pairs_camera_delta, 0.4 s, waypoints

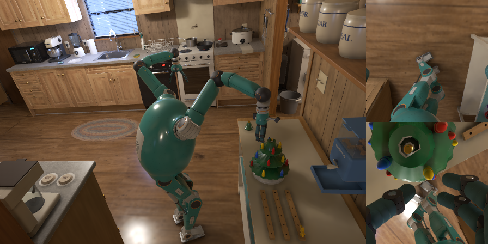R 407 80 1201, 13 89 44, -53 44 -73, 26, tips 0 -21 144, 12 24 146, -12 18 145. L -38 -339 1941, 11 84 53, 98 -2 -18, 126, tips 0 75 145, 12 -74 147, -12 -74 147. Base. Camera 1000, -12 -84 -53

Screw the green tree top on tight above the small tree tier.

R: position x=-8 y=-45 z=-31 rotation rx=+5.3 ry=-0.9 rz=+0.2 grip=+5 thumb thumb_x=+0 thumb_y=-2 thumb_z=+0 index index_x=+0 index_y=-1 index_z=+0 middle middle_x=+0 middle_y=+5 middle_z=+2 | L: position x=+0 y=+0 z=+0 rotation rx=+0.0 ry=+0.0 rz=+0.1 | base forward=+0 left=+0 turn_left=+0.0
